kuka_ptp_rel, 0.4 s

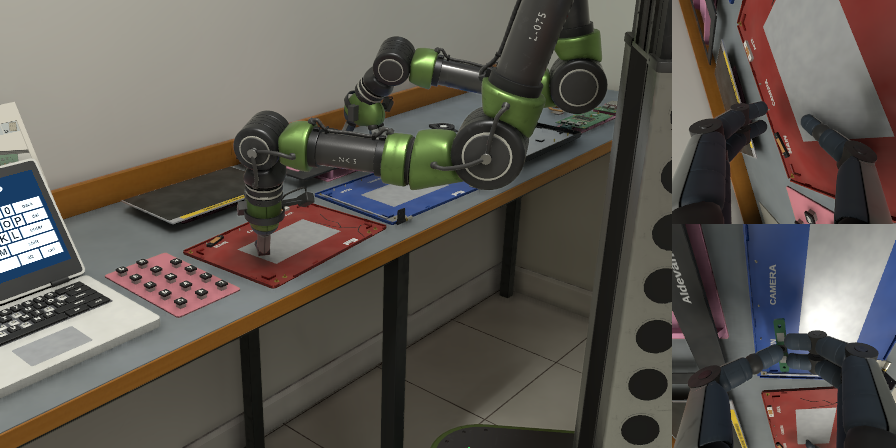R joints 4 -19 120 -18 -65 -151, 400 -275 56, 1 1 -100, -86 51 0, 1, tips 0 -10 129, 12 9 130, -12 9 130. L joints -9 8 85 9 -89 -61, 555 39 38, 27 -72 -65, -23 60 -76, 37, tips 0 28 146, 12 -26 146, -12 -26 146. Torso joints 678. Base. Camera 240 1326 605, 12 -91 -39, -99 -13 -1

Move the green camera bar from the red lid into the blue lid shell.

R: PTP_REL {A1 8.09, A2 0.81, A3 -5.19, A4 1.62, A5 5.23, A6 -2.28}
R: GRIP(0.0)
L: GRIP(36.6)
